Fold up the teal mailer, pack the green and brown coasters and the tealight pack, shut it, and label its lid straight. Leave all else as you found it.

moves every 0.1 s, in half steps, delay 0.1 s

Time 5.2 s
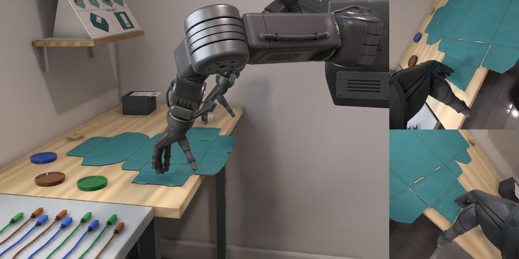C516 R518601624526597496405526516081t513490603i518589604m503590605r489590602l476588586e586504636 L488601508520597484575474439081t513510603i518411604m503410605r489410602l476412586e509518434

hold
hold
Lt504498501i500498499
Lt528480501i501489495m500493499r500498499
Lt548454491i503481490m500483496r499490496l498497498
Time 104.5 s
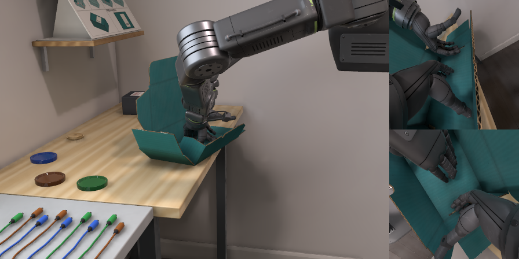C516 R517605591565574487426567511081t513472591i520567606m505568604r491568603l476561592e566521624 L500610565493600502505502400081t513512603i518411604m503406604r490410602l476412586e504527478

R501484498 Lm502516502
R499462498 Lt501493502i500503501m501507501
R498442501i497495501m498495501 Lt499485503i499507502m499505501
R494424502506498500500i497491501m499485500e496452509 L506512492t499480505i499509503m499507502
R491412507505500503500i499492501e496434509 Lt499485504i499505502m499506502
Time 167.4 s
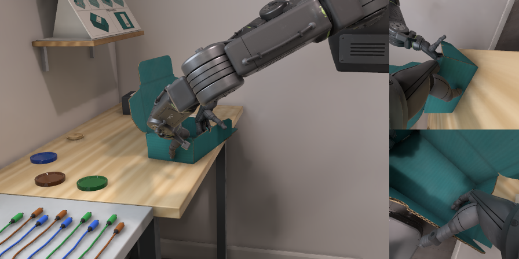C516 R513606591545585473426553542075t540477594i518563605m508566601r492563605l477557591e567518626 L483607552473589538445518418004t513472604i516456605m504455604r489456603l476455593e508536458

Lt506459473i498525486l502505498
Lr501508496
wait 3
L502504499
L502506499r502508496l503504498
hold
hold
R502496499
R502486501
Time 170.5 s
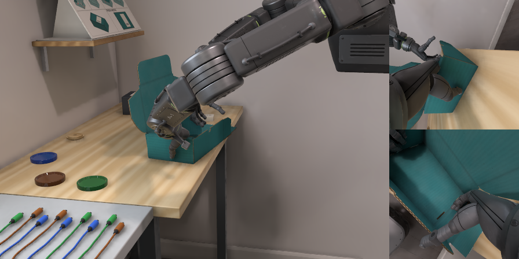C516 R509597600548587487416550523075t539477595i518564605m508566601r492562605l477557591e569512628 L483607552473589538445518418003t514472604i518456606m506456604r490457602l478455592e508536458

R504522484490514472500
R504518484494516481500 Lt506459474m498510494r501510494l501503498
R502516485497516490500
R501514487498514494500 Lm500508496
R502514491499510498500 Lm502503499r503511494
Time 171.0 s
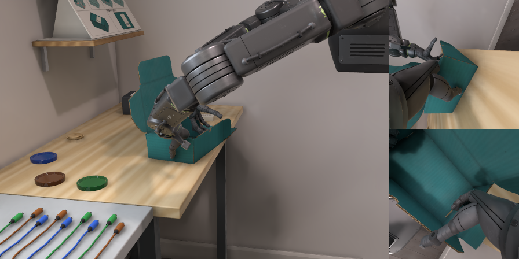C516 R510601596562575475431567528075t539477595i518564605m508566601r492562605l477557591e563518622 L483607552473589537445518418003t513472604i518456606m501456604r489457602l477455591e508536458

R502512493499508498500
R502512493499506498500 Lt506460474m500507496r502510494l502502499
Lm501507496r499507495
hold
hold
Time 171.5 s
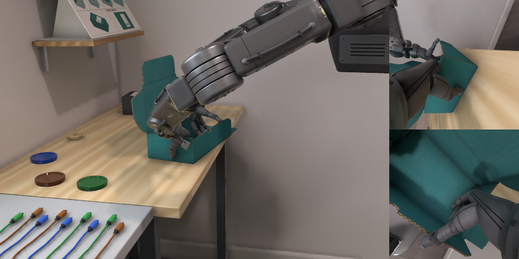C516 R510604594561574472433567532075t539477595i518564605m508566601r492562605l477557591e562519621 L483607552473589537445518418003t514471604i518456606m503456604r491456602l478454591e508536458

R506506498
L502506499
R506506498 L502510499
L501516498
L501520498
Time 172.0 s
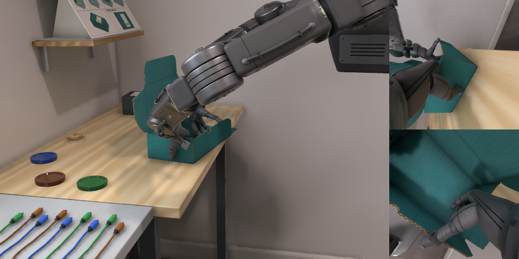C516 R510604594561574472433567532075t539477595i518564605m508566601r492563605l477557591e562519621 L483607552473589537446518418003t514471604i518456606m504455604r490456601l478454591e508536458

L501524498
L501526498t506459473i497525485m500511494r500504498l500501500
R502504499
hold
hold
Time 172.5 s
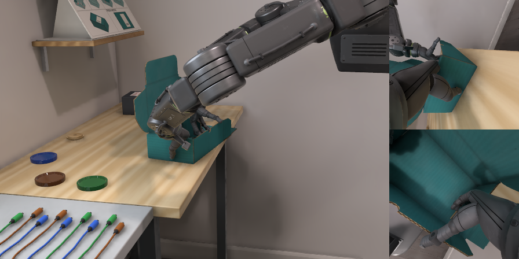C516 R510604594561574472433567532075t539477595i518564605m508566601r492563605l477557591e562520621 L483607551473589537446518418003t512471603i518456606m501455604r490455601l476454592e508537459

hold
L502526499t503477490i499514494m502505497r500502499
L502528499t501500500i500501500m500501500r500501500l500501500
Lt500501500i499499500m499499500r500499500l500499500
Lt500501500i496498500m499498500r500498500l500498500
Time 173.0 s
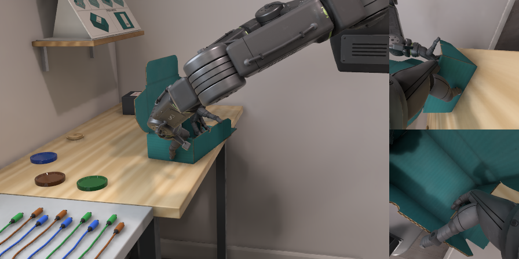C516 R511604594561574472433567532075t539477595i518564605m508566601r492563605l477557591e562520621 L483607552473589537446518418004t512472603i522455606m501455604r489455602l476454592e508537459

Lt500501500i499498500m500498500r500497500l500498500
Li499497500m500497500r500497500l500496500
L499524498t501506500i500490499m500491500r500495500l500491500
Lt501508500i500490499m501490500r500491500l501490500
Lr500491500
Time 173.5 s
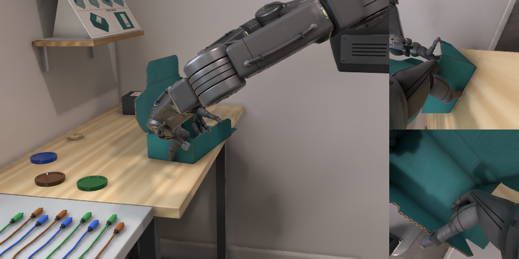C516 R511604594561574472433567532075t539477595i518564605m508566601r492563605l477557591e562520621 L483608552475589537446519418013t512476604i518450606m501450604r489451602l476449592e508537459

Lt500501501m502496501l501496500
L499522498t500500501i500497500m502497500r500495501l500496500
L499512498t500505500i500492500m501492500r501492501l500491500
L499502498t500507500i499491500m501491500r501491500l500491500
L500492500
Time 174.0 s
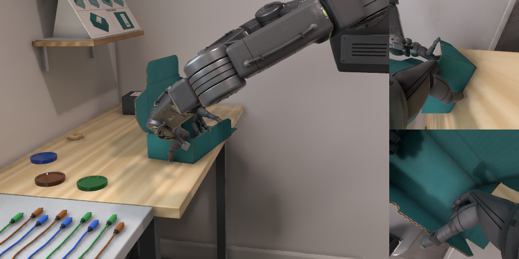C516 R511604594561574472433567532075t539477595i518564605m508566601r492563605l477557591e562520621 L483608552475590537446519418029t512482605i518440605m503440605r489439602l477438592e508537459

L502484499i500497500r500497500
L504484499
L504488499
hold
hold
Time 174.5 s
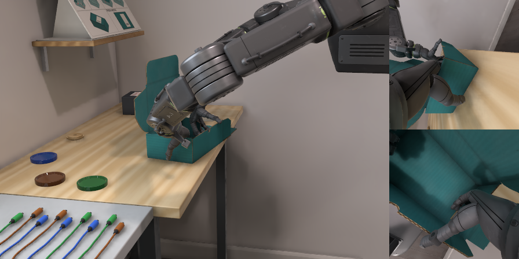C516 R510604594561574472433567532075t539477595i518564605m508566601r492563605l477557591e562520621 L483606551473589537446518418042t512488605i518433605m504433605r490433602l477432592e508536457

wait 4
L502498499
hold
hold
R504502499497500497500 L502474501t500505500i500495500m500495500r500495500l500494500
L502446501t500511500i500489500m500489500r500489500l500493499e485458492
R504502499497500497500 L502414501t500516500i500485500m500485500r500485500l500490497e478434488
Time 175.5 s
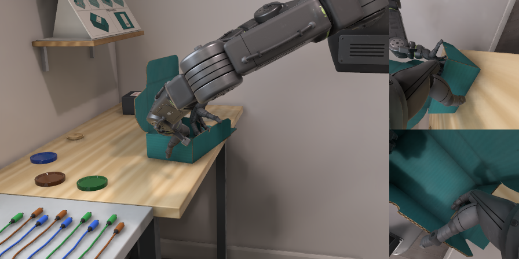C516 R510604594562573471434568532075t539477595i518564605m508566601r492563605l477557591e562520621 L483603551473588538446518418047t512490605i518431605m504431605r490430603l477427592e508535457

R504502501497500497500 L500400500499498498500t500517499i500486500m500483500r500484500l500488495
R504502501496500495500 L485412490498490492500t500513498i500490499m500487500r500490500
L467436478496482485500i500493499r500492499
R502502501496502495500 L448462465494474479500l500495497
L440476459493470477500
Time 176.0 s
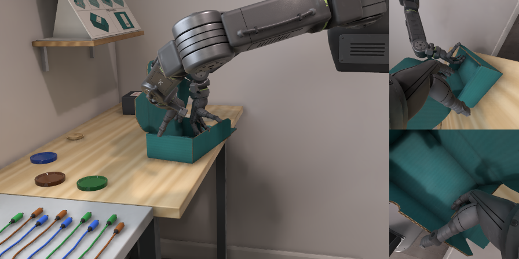C516 R510604594563572471435569531075t539477595i518564605m508566601r492563605l477557591e562520620 L481586550474590535451519415081t512510603i518413605m503411605r490412603l477415587e504521453

R502502501496500495500 L435484454493468475500l500498499e498480492
R504502501496500495500 L435486456493466475500e497480497
R504502501496500495500 L433486455491466476500
R504502501496500495500 L433486455491466476500
R504502501496500495500 L435486456491466476500
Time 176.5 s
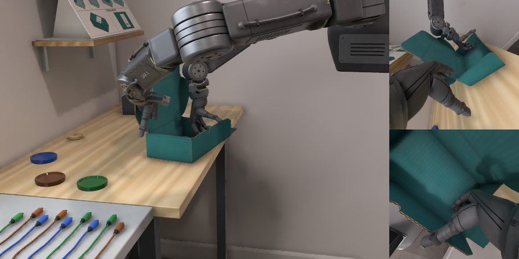C516 R510604594564570470437571531075t539477595i518564605m508566601r492563605l477557591e561520620 L465581539486596524480521404081t512511603i518411604m503411605r490410602l477412586e504516450

R504502501496500493500 L433488461493468475500
L427490486494474481500
R504504501494500495500 L424492511496482487500
L448494521
L475498514
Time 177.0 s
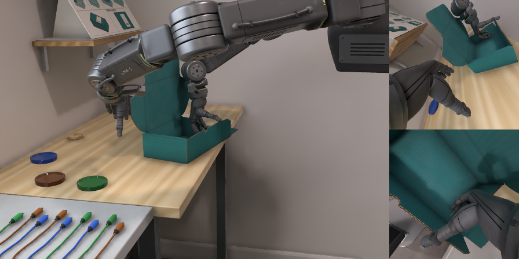C516 R511604594566569469438573530075t539477595i518564605m508566601r492563605l477557591e561521619 L449579534498598518503518402081t512511603i518411604m503411605r490410602l477412586e502516456

L495500506
R504504501496500495500
hold
hold
hold
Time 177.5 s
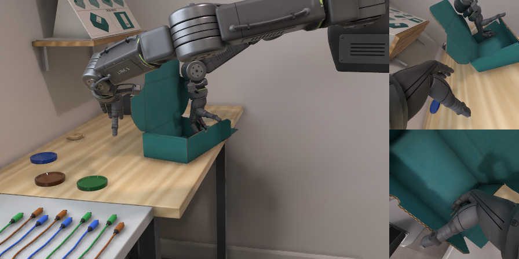C516 R511604594566568469438573530075t539477595i518564605m508566601r492563605l477557591e561521619 L447579535497598518504518402081t512511603i518411604m503411605r490410602l477412586e502517460

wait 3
L503500503
hold
hold
L502498501
hold
L506498515500502500500
L512500540500506500500
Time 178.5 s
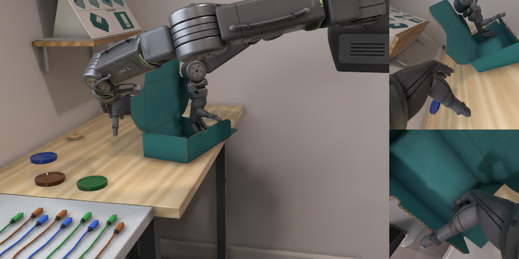C516 R511604594566568469438573530075t539477595i518564605m508566601r492563605l477557591e561521619 L447579535497598518504518402081t512511603i518411604m503411605r490410602l477412586e502517460

L525502551500508500500
L542502536500506500500
L560504508502504499500e502488464
L576506482504502501500
L586508481506500500500
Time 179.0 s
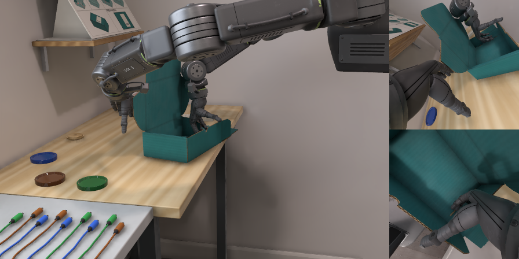C516 R511604594566569469438573530075t539477595i518564605m508566601r492563605l477557591e561521619 L454580542498598518500518402081t512511603i518411604m503411605r490410602l477412586e501517461

L590506503510496499500
L585506534510490499500
L575504558511480501500e493466512
Re493502491 L562500572511472501500i500499500e482434553
Re493500491 L551498569511466501500e481402593
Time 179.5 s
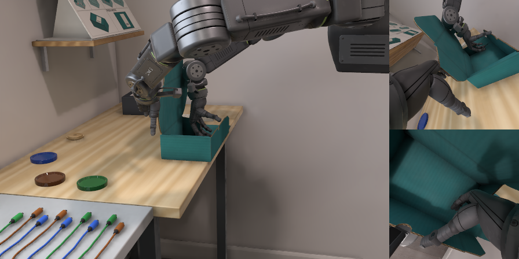C516 R511604594566568469438573530075t539477595i518564605m508566601r492563605l477557591e561521619 L470581543496597524504524403081t512511603i518411604m503411605r490410602l477412586e502512452

L530498547509468502500e488402597
Le496438566
R506504498 L502500508t501499501
Li500499500
hold
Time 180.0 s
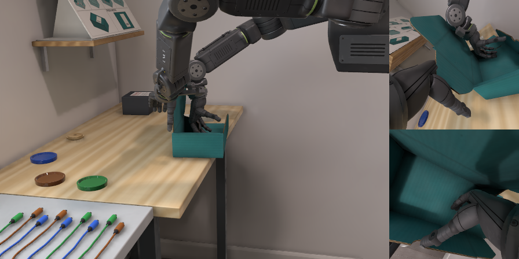C516 R510604594566568468439573530075t539477595i518564605m508566601r492563605l477557591e560520619 L478581554490595530523531408081t512512603i518412604m504411605r490410602l477412586e500497466

hold
hold
R506510498501498502500 L494498485494496502500t500498501
R506514498500498506500 L486498465492494500500
R506518498501498510500 L484494451489492499500
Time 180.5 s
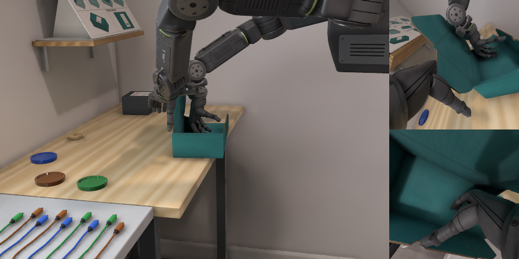C516 R510604594565569468438572530075t539477595i518564605m508566601r492563605l477557591e561520619 L478581552490595529524530408081t513510603i518411604m504411605r490410602l477412586e500496466

R506520498499498511500 L487494448487490498500e506468484
R504522499499498511500 L496492449484486496500t500501500e507460490
R506524498498498509500 L501494454484484496500e507466490
R506522498497498505500 L506496469489488497500e505478490
Ri500504501 L502498487493494498500e503490495
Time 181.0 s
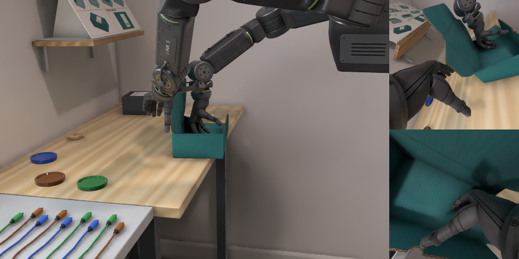C516 R509606594557577470430564531072t539477595i518562605m508561600r492561604l477557591e563520622 L476580541490598519532522408081t513510603i518411604m504411605r490410602l477412586e502489462

Ri499508501 L499500498
Ri499512501
hold
L496500499
Ri501507500 L473498485
Ri501511500 L447498469
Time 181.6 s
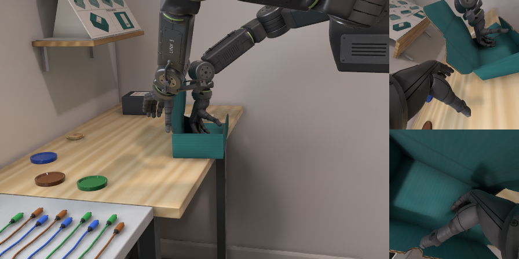C516 R509606594555578470428562532070t539477595i517560605m507560600r492560604l477557591e564520622 L477580539490598516535519408081t513510603i518411604m504411605r490410602l477412586e502488461

Ri501515500 L430498458
Ri501518500 L429498456
Ri500518500 L449498469
L475498484500500500500
L493500498
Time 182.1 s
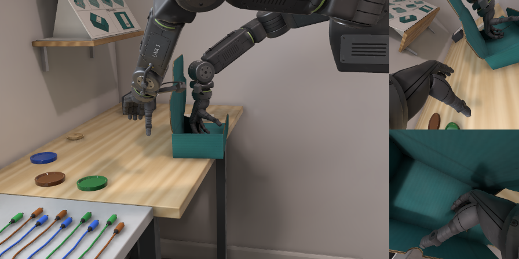C516 R509606594555578470428562532071t539477595i518561604m507560600r492560604l477557591e564520622 L465579532490598516535519408081t513510603i518411604m504411605r490410602l477412586e502493453

hold
hold
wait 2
L496502501
hold
hold
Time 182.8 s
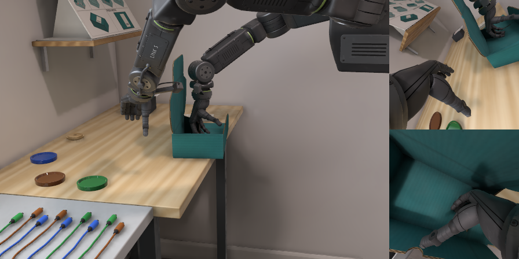C516 R509606594555578470428562531071t539477595i518562604m507560600r492560604l477557591e564520622 L463579531490598516535519408081t513510603i518411604m504411605r490410602l477412586e502494453

hold
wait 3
Le499508496
hold
Le501512489
Le501520487
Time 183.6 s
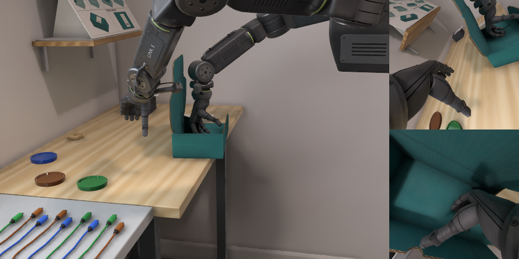C516 R509606594555578470428562531071t539477595i518562604m507560600r492560604l477557591e564520622 L463579531490598516535519408081t513510603i518411604m504411605r490410602l477412586e502494452

Le503526480
L499500502e505536474
Le507550467
Re498512494 Le512566461
Le516580462
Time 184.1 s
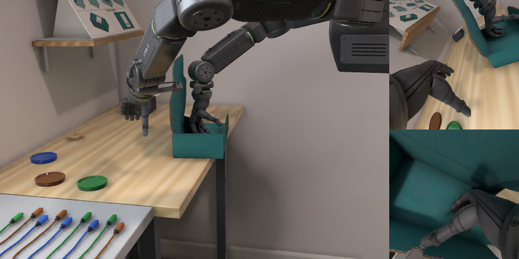C516 R509606594555578470428562531071t539477595i518562604m507560600r492560604l477557591e564520622 L463579531491598516535518408081t513510603i518411604m504411605r490410602l477412586e503501448

Le519582465
Le521582473
Le523582479
Le525584486
Le527586494
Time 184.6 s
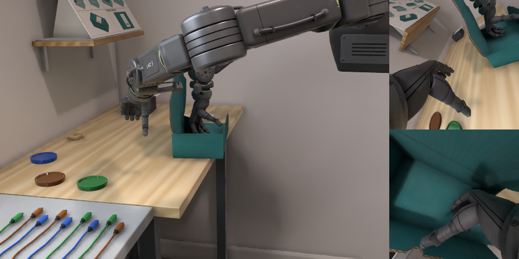C516 R509606594555578470428562531071t539477595i518562604m507560600r492560604l477557591e564519622 L463579531491598516535518408081t513510603i518411604m504411605r490410602l477412586e507518441

Le532588501
Le531582508
hold
hold
hold
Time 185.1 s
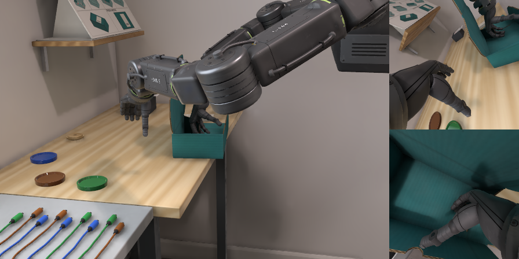C516 R509606594555578470428562531071t539477595i518562604m507560600r492560604l477557591e564519622 L463579531491598516535518408081t513510603i518411604m504411605r490410602l477412586e514536440

L499500502
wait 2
L535504521502500499500
L571508538505500496500
L590508539
L584508526505500496500
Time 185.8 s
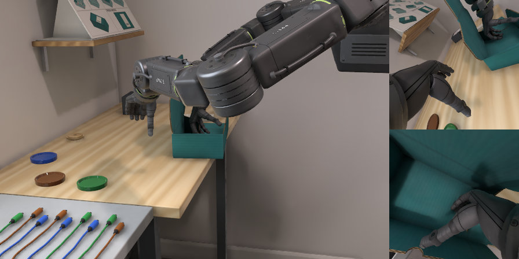C516 R509606594555578470429562531071t539477595i518562604m507560600r492560604l477557591e564519622 L466580533491598517535519408081t513510603i518411604m504411605r490410602l477412586e515537440

L577508509
L574508497504500499500
L574508495504502501500
L569510501504502501500
L547508505
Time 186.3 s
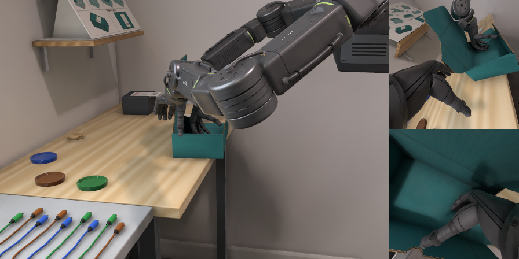C516 R509606594555578470428562531071t539477595i518562604m507560600r492560604l477557591e564520622 L486581536492597521535522409081t513510603i518411604m504411605r490410602l477412586e520541435

L524504505
hold
Li502501501
hold
L504500505501500502500i502502501
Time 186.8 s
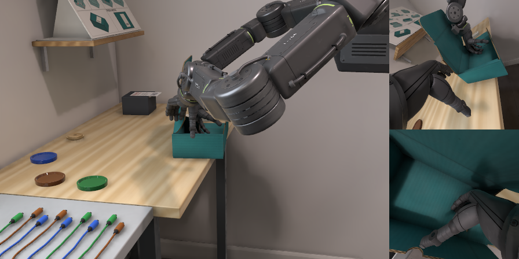C516 R509606594555578470428562531071t539477595i518562604m507560600r492560604l477557591e564519622 L492582536492597522535523409081t513510603i516410604m504411605r490410602l477412586e522543434

L522502527503496503500
L540504553507492504500i503501501
L545502577509484504500
L537500587509476504500i503498499
L524498583507466504500i503496499
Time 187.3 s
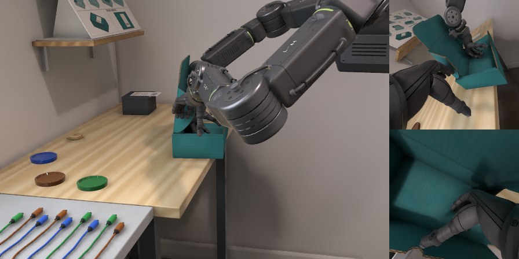C516 R509606594555578470429562531071t539477595i518562604m507560600r492560604l477557591e564520622 L496582542489596524538527411081t513510603i517414605m504411605r490410602l477412586e524550439

L512498569507462504500
L504498544505472503500i501495499
L500498523
L498500509501496502500
Lm501498500
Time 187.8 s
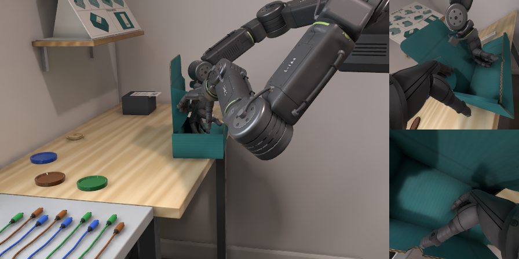C516 R509606594555578470428562531071t539477595i518562604m507560600r492560604l477557591e563520622 L500582556481595526556532424081t513510603i519411604m503412606r490410602l477412586e529562453

Li499497499
L499502498498504501500t500498501i499502501m500502500r500502500l500502501
L498502480498516499500t500492501i499508501m500508499r500508500l500506503
L496502457495530497500t500489501i499511501m500511499r500513500l500508504
L496504428493534496500t500488501i499512500m500511500r500513500l500505503
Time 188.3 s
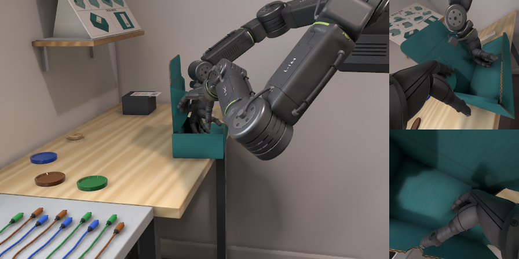C516 R509606594555578470428562531071t539477595i518562604m507560600r492560604l477557591e564520622 L501582556481595526554532422081t513509604i518414605m503415605r490413602l477415587e529561452

L500504413490534495500i500511499m500512500r500513500
L511504430488534495500t500496500i500511500m500512500r500512500l500504502
L519502463486536496500t500498499i500505500m500505500r500505500l500509502
L518502499484538496500t500498498i500505500m500504500r500504500l500511502
L512502521480540495500t500492499l500506500
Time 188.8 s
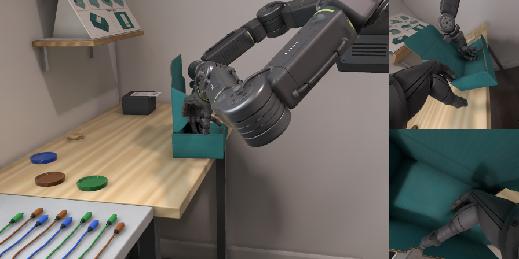C516 R509606594555578470428563531071t539477595i518562604m507560600r492560604l477557591e564520622 L502583541490597523532525409051t513496605i518432605m503432605r490432602l477424591e524548436

L509502537480542497500t500498500l500504500
L507500546480542497500t501482498i500511499m500506499
L508500550480542497500t500497500i500500501m500501500
L507500552480542497500t500486498i500505499m500503499
L507506548483540499500t499504500i500495500m500498500
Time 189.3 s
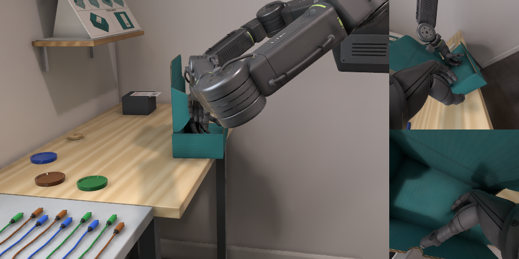C516 R509606594555578470428562531071t539477595i518562604m507560600r492560604l477557591e564520622 L505583548498599510502510401032t514483604i518440605m503437605r490434602l477433592e515543447

L506512542483538499500
L505530532489526499500m500498501
L502546522l500499500
L501560512
L499564504l499499499
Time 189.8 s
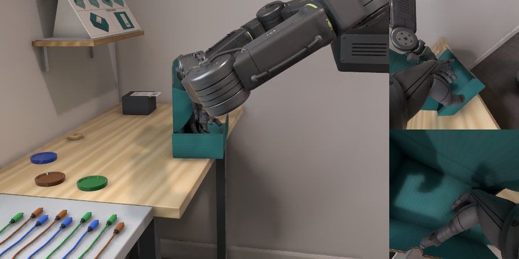C516 R509606594555578470428562531071t539477595i518562604m507560600r492560604l477557591e564519622 L507588556500600500478500403039t512486604i518435605m503435605r490434602l477433592e511542461

L499566502
L500564500
L500544500
L500522500
Ll500500501
